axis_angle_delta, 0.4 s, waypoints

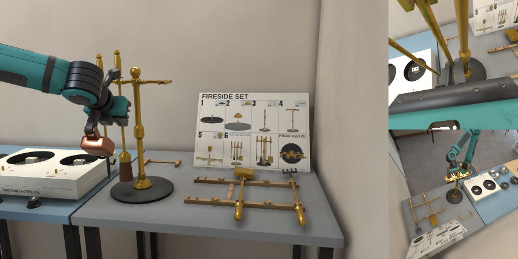R 542 -402 232, 82 5 -58, 6 -100 0, 7. Base. Camera -295 -881 425, 93 29 -23, 29 -96 -2

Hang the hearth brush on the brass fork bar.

position: 1.1 0.0 0.0; rotation: 0.15 -0.97 0.21 0.1; gripper: 0.0
base: 0.0 0.0 0.0
